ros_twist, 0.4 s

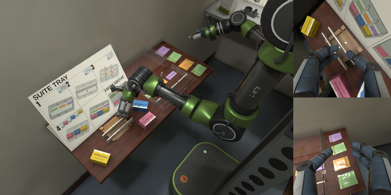R 503 -240 201, 75 -13 -64, -17 -99 0, 44, tips 0 -31 145, 12 30 147, -12 30 147. L 496 331 92, 6 50 -86, 73 -61 -31, 17, tips 0 18 146, 12 -16 146, -12 -16 147. Base. Camera 56 664 895, 40 -47 -79, -74 -67 2

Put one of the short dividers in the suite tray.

right_twist: {linear: {x: 0.000, y: 0.000, z: 0.000}, angular: {x: 0.00, y: 0.00, z: 0.00}}
right_gripper: {position: 0.043}
right_thumb: {thumb_x: 0.000, thumb_y: 0.000, thumb_z: 0.000}
right_index: {index_x: 0.000, index_y: 0.000, index_z: 0.000}
right_middle: {middle_x: 0.000, middle_y: 0.000, middle_z: 0.000}
left_twist: {linear: {x: -0.001, y: 0.065, z: -0.035}, angular: {x: -0.68, y: -0.06, z: 1.11}}
left_gripper: {position: 0.017}
left_thumb: {thumb_x: 0.000, thumb_y: 0.000, thumb_z: 0.000}
left_index: {index_x: 0.000, index_y: 0.000, index_z: 0.000}
left_middle: {middle_x: 0.000, middle_y: 0.000, middle_z: 0.000}
cmd_vel: {linear: {x: 0.000, y: 0.000}, angular: {z: 0.000}}
